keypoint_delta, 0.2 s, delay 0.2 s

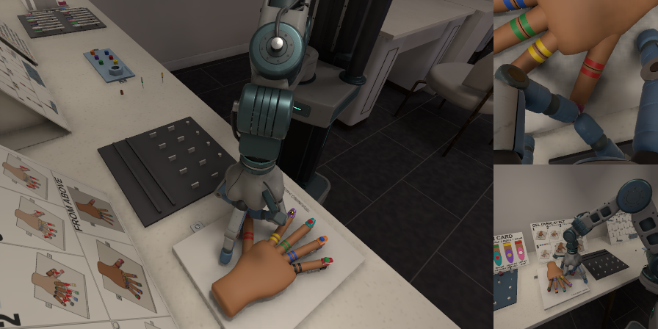R 45 483 330, 0 100 -1, -90 0 44, 2, tips 0 -10 126, 97 0 156, 0 11 127, -98 0 156. Base. Camera 510, 6 70 71, 100 -9 0

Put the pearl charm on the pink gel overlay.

R499504500497499504505499500t500503499i500500500m500495496r499500500 B500500500
